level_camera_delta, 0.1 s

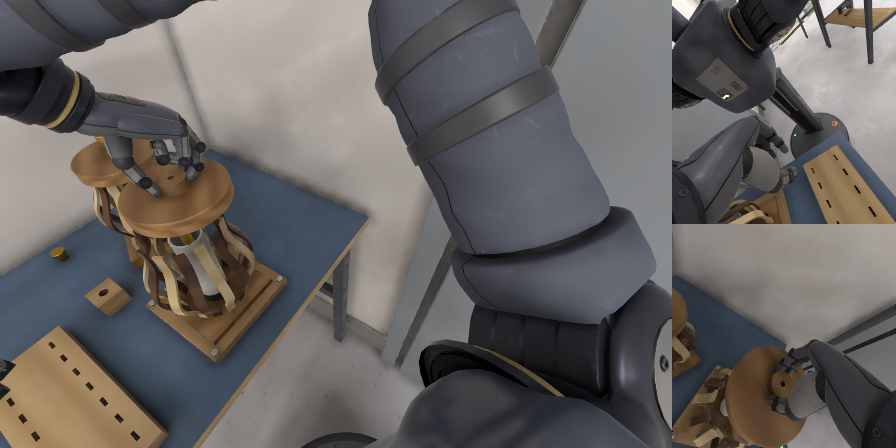R -228 255 324, 0 100 0, 62 0 79, 32, tips 15 21 124, 24 68 126, 6 69 125, -10 43 56, -22 42 51. L -341 326 53, 0 100 0, -84 0 54, 12, tips 15 -28 124, 16 -66 125, 6 -44 74, -10 -41 66, -21 -39 60. Base. Camera 568, 0 73 68, 100 0 0

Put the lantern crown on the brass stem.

R482506492501500500485t502518496i499491498m500491497r499499501l500500500 L500500500500500500499t500500500i500500500m500500500r500500500l500500500 B500500500
